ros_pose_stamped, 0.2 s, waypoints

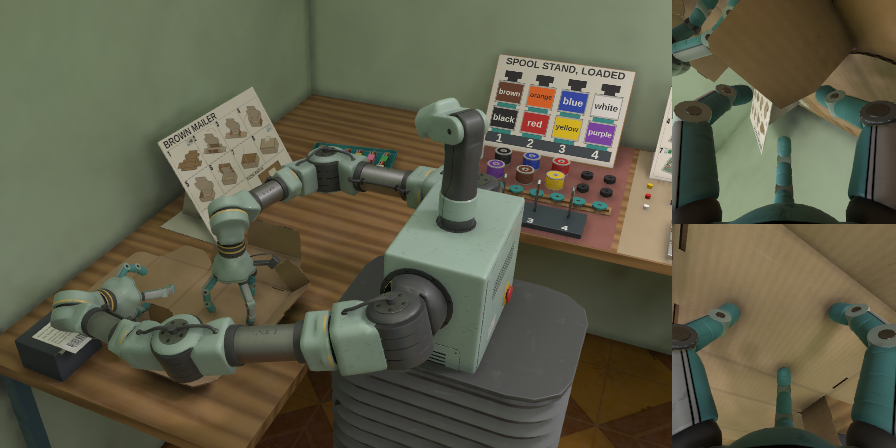R 509 -6 817, 0 1 -100, 0 100 1, 98, tips 0 -57 147, 50 29 146, -50 29 146. L 665 87 879, 2 -91 -42, 25 41 -88, 72, tips 0 44 147, 38 -22 147, -38 -22 147. Base. Camera -234 1002 1817, 37 -76 -54, -90 -43 -1
right_pose: {position: {x: 0.5089, y: -0.0062, z: 0.8169}, orientation: {x: 0.002, y: 1.000, z: 0.005, w: 0.001}}
right_gripper: {position: 0.0981}
right_thumb: {thumb_x: 0.0000, thumb_y: -0.0565, thumb_z: 0.1465}
right_index: {index_x: 0.0498, index_y: 0.0288, index_z: 0.1464}
right_middle: {middle_x: -0.0495, middle_y: 0.0286, middle_z: 0.1465}
left_pose: {position: {x: 0.6652, y: 0.0871, z: 0.8787}, orientation: {x: 0.098, y: 0.837, z: -0.533, w: 0.076}}
left_gripper: {position: 0.0722}
left_thumb: {thumb_x: 0.0000, thumb_y: 0.0443, thumb_z: 0.1469}
left_index: {index_x: 0.0384, index_y: -0.0217, index_z: 0.1469}
left_middle: {middle_x: -0.0382, middle_y: -0.0218, middle_z: 0.1465}
base: {forward: 0.0000, left: 0.0000, turn_left: 0.000}

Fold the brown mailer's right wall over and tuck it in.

right_pose: {position: {x: 0.5089, y: -0.0064, z: 0.8024}, orientation: {x: 0.001, y: 1.000, z: 0.000, w: 0.002}}
right_gripper: {position: 0.0975}
right_thumb: {thumb_x: 0.0000, thumb_y: -0.0586, thumb_z: 0.1465}
right_index: {index_x: 0.0428, index_y: 0.0307, index_z: 0.1474}
right_middle: {middle_x: -0.0495, middle_y: 0.0314, middle_z: 0.1465}
left_pose: {position: {x: 0.6653, y: 0.0878, z: 0.8702}, orientation: {x: 0.097, y: 0.837, z: -0.532, w: 0.078}}
left_gripper: {position: 0.0729}
left_thumb: {thumb_x: 0.0000, thumb_y: 0.0442, thumb_z: 0.1470}
left_index: {index_x: 0.0380, index_y: -0.0216, index_z: 0.1469}
left_middle: {middle_x: -0.0389, middle_y: -0.0225, middle_z: 0.1464}
base: {forward: 0.0004, left: -0.0008, turn_left: 0.000}
